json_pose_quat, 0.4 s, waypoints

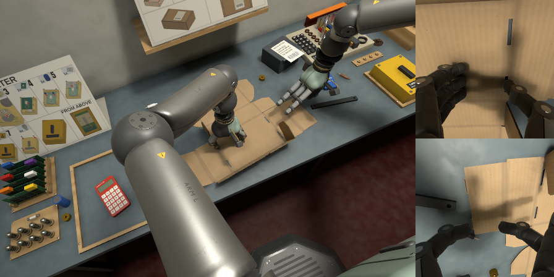R 594 -222 58, -1 19 -98, -12 97 19, 36, tips 0 -28 129, 23 100 131, 0 26 131, -23 100 132. L 576 92 21, 0 0 -100, 0 100 0, 55, tips 0 37 145, 23 -35 147, 0 -36 147, -23 -35 147. Base. Camera 179 243 763, 51 -11 -85, -38 -92 -11
{"right": {"position": [0.594, -0.222, 0.058], "rotation": [0.001, 0.060, -0.994, -0.095], "gripper": 0.036, "thumb": [0.000, -0.028, 0.129], "index": [0.023, 0.100, 0.131], "middle": [0.000, 0.026, 0.131], "ring": [-0.023, 0.100, 0.132]}, "left": {"position": [0.576, 0.092, 0.021], "rotation": [0.000, -0.002, 1.000, -0.002], "gripper": 0.055, "thumb": [0.000, 0.037, 0.145], "index": [0.023, -0.035, 0.147], "middle": [0.000, -0.036, 0.147], "ring": [-0.023, -0.035, 0.147]}, "base": [0.000, 0.000, 0.000]}

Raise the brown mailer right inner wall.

{"right": {"position": [0.595, -0.227, 0.015], "rotation": [0.002, 0.060, -0.994, -0.095], "index": [0.023, 0.104, 0.128], "ring": [-0.023, 0.104, 0.128]}, "left": {"position": [0.573, 0.095, 0.009], "rotation": [-0.004, -0.001, 1.000, 0.012], "gripper": 0.058, "thumb": [0.000, 0.038, 0.145], "index": [0.023, -0.036, 0.147], "middle": [0.000, -0.037, 0.148], "ring": [-0.023, -0.039, 0.148]}, "base": [0.000, 0.000, -0.001]}
